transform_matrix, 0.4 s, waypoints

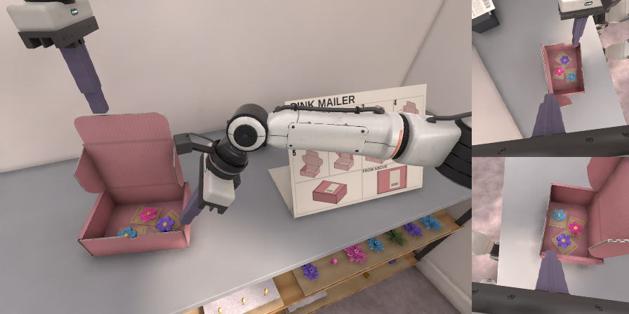R 433 92 90, -3 50 -87, 100 5 0, 0. L 547 242 302, 0 0 -100, -100 -5 0, 0. Base. Camera 155 -4 500, 76 -3 -65, -4 -100 0
right matrix: -0.046 0.998 -0.030 0.433 0.865 0.055 0.499 0.092 0.500 -0.003 -0.866 0.090; gripper: 0.000
left matrix: 0.050 -0.999 0.001 0.547 -0.999 -0.050 0.004 0.242 -0.004 -0.001 -1.000 0.302; gripper: 0.000
base: 0.000 0.000 0.000

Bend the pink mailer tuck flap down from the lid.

right matrix: -0.046 0.999 -0.029 0.436 0.865 0.054 0.499 0.092 0.500 -0.002 -0.866 0.078
left matrix: 0.057 -0.998 0.001 0.540 -0.998 -0.057 -0.003 0.243 0.003 -0.001 -1.000 0.289
